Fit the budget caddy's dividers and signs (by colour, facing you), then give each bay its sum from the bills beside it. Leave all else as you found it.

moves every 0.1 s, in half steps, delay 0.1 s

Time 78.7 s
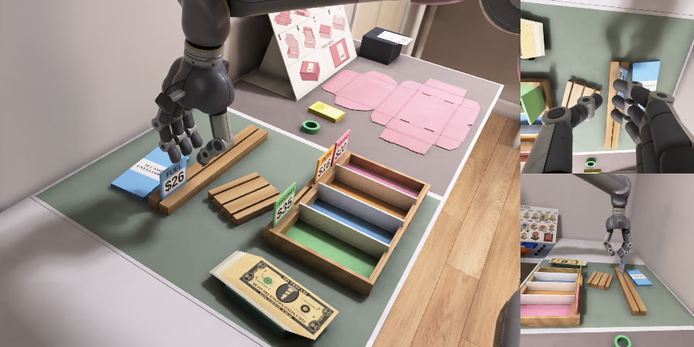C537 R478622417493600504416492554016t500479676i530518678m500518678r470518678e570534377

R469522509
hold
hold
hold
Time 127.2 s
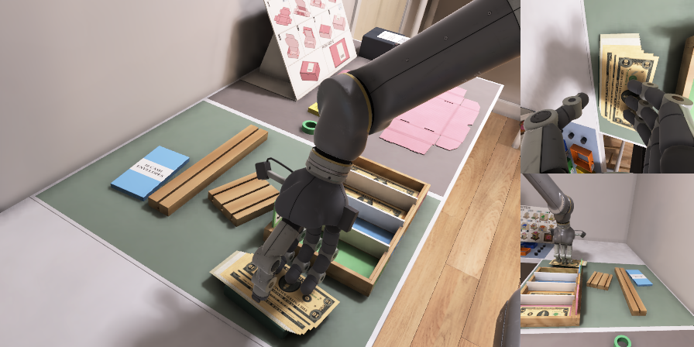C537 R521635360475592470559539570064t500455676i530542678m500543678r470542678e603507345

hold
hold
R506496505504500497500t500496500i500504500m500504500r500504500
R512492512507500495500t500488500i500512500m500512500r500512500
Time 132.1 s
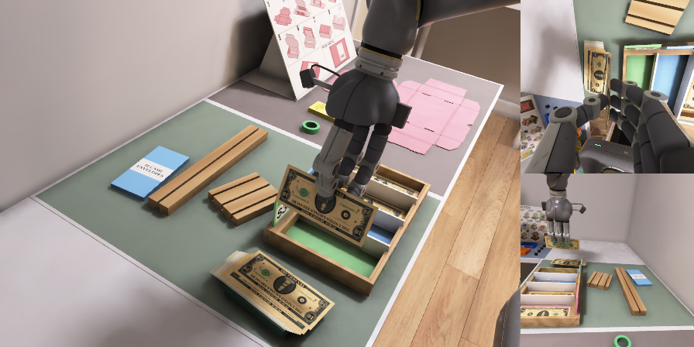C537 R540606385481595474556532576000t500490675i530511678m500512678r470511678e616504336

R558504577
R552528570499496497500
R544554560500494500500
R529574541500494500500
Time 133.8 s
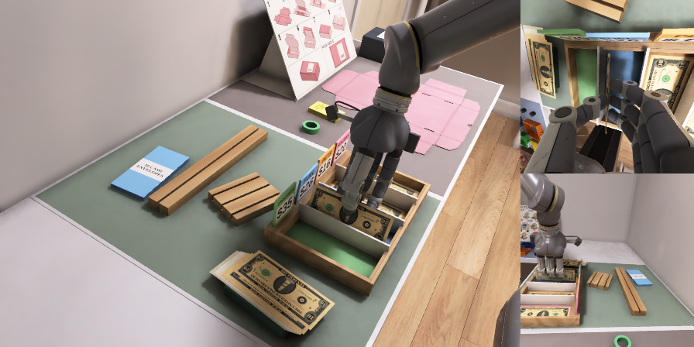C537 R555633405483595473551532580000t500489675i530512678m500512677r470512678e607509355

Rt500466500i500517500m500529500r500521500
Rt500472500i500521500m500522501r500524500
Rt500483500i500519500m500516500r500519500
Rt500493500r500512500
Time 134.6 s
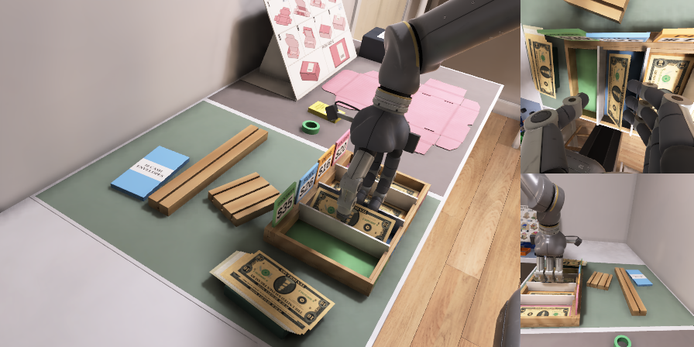C537 R555632404483595472551533579064t500455676i530542678m500542678r470542678e607508354

R485462481
R462478455499502502500
R446496433497506501500
R442504427497506501500
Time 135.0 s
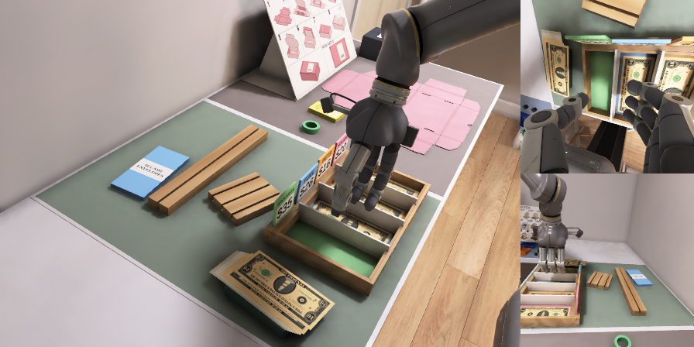C537 R547627396482594472553533578064t500455676i530542678m500542678r470542678e609507348

R442508427496506503500
R440510426496506503500
R441512424496506503500
R443512425496506503500
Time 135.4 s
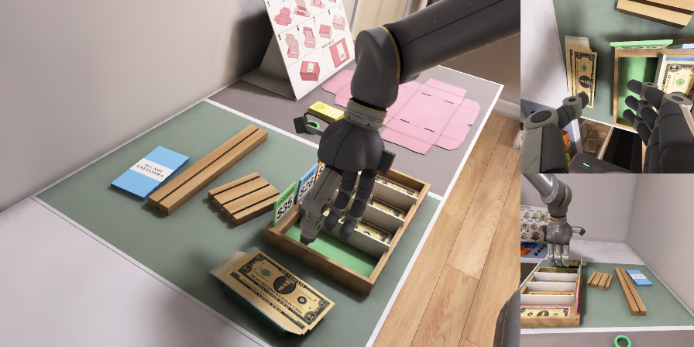C537 R534629379479593471556536575064t500455676i530542678m500542678r470542678e607506345

R442514427496508505500
R442516427497508505500
R449520435498506504500
R461520452
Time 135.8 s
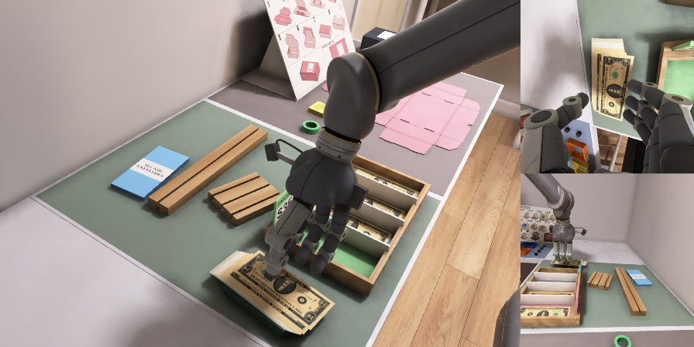C537 R522633363476592470559538571064t500455676i530542678m500542678r470542678e604507344

R476516472
R490508488
hold
hold
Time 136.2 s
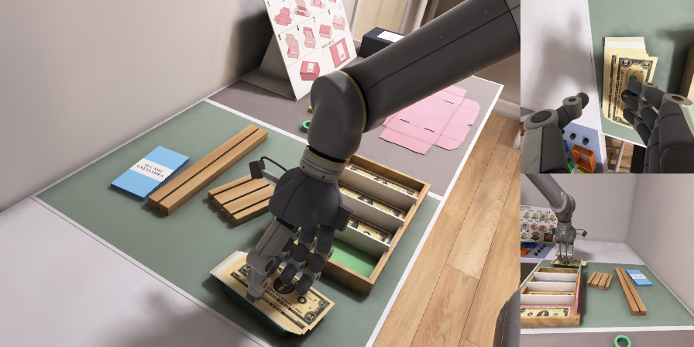C537 R518635359475592470559539571064t500455676i530542678m500542678r470542678e602507344

hold
hold
R500506500
R501510498
R501508498
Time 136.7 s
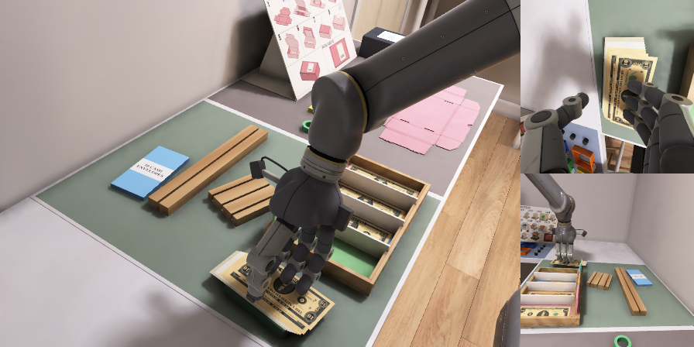C537 R518636359475592470559539571064t500455676i530542678m500542678r470542678e601507345

R502504501
R505502504
R507500508
R505494507
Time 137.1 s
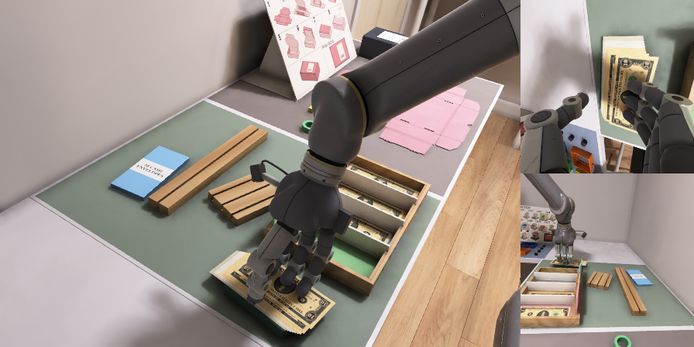C537 R519637360475592470559539571064t500455676i530542678m500542678r470542678e602507345

R503490504
R502492501
hold
hold
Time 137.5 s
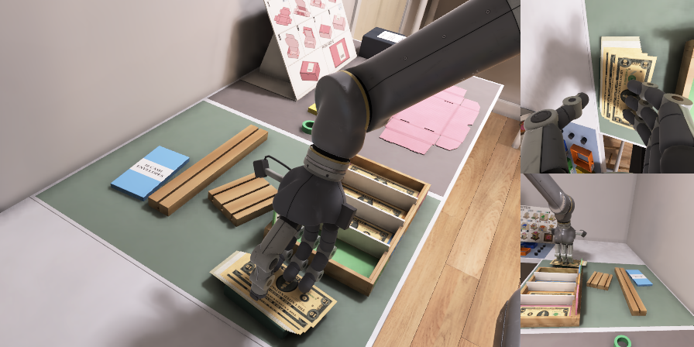C537 R520635360475592470559539571064t500455676i530542678m500542678r470542678e603507344

hold
R505494507502500496500t500492500i500509500m500508500r500509500
R511492514504500495500t500488500i500512500m500512500r500512500
R511496514507500495500r500511500
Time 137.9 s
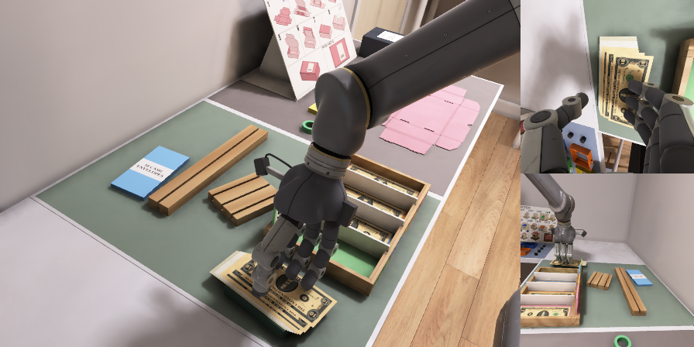C537 R521634362477593472560536572074t500451676i530548678m500548678r470548678e603507344

R511506514507500495500
R511520514504500495500
R512530512504500495500
R507532508
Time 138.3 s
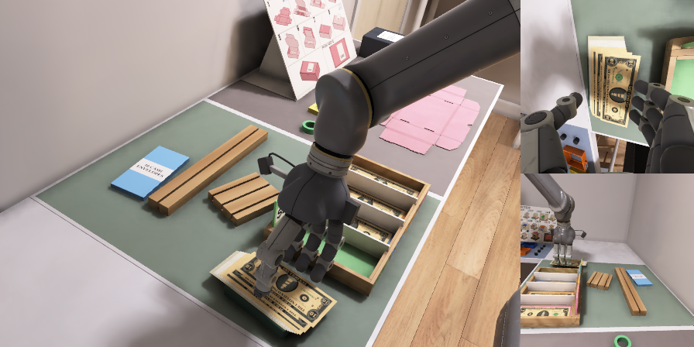C537 R524638365480595476561531573087t500444676i530554678m500554678r470554678e602507345

R501528498
R494518490
R486506484
R488492488
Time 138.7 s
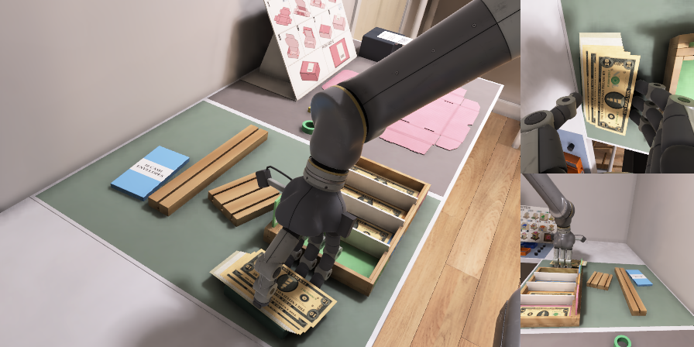C537 R522642363481595476561531573087t500444676i530554678m500554678r470554678e599508346

R496484494
R498476495
R493470492
R488468488
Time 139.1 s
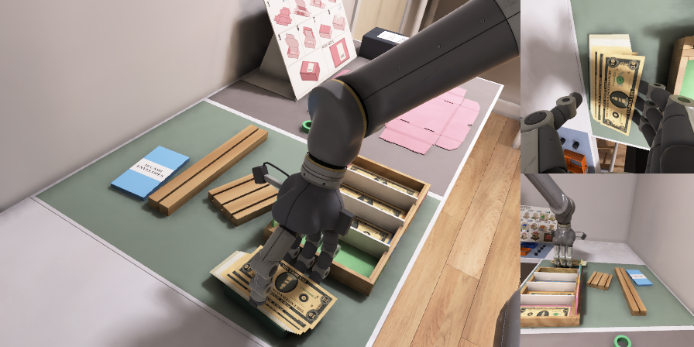C537 R521637362481595477561530573087t500444676i530554678m500554678r470554678e601507344

R487468485
R492478489
hold
hold
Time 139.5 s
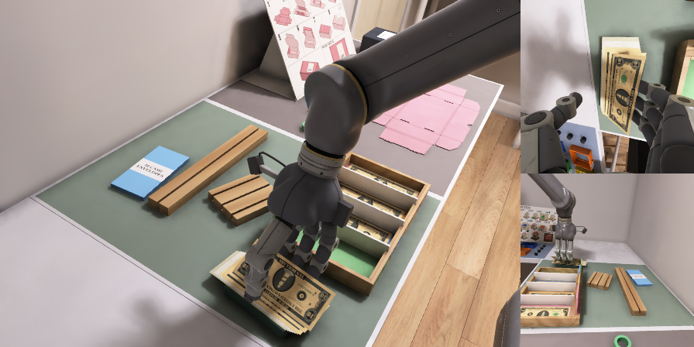C537 R519633360481595477561530573087t500444676i530554678m500554678r470554678e603507342

hold
Rt500511500i500489500m500488500r500489500
Rt500518501i500489501m500490501r500489501
Ri500493502m500490501r500493502
Rt500516501i500494502m500491501r500493502
